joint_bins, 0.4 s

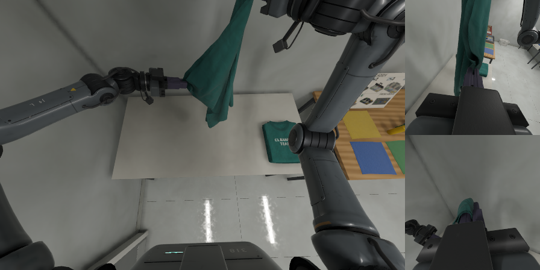R joints 62 15 -1 98 -77 -42 73, 668 -138 911, 82 54 -18, 55 -84 0, 7. L joints 98 46 -116 92 5 35 85, 594 61 668, 16 -95 -26, -99 -16 0, 3. Torso joints 778. Base. Camera 216 -2 1085, 36 -1 -93, -3 -100 0

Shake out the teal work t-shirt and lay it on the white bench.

120 160 115 129 125 170 133 12 157 137 117 135 97 130 130 2 130 128 128 128
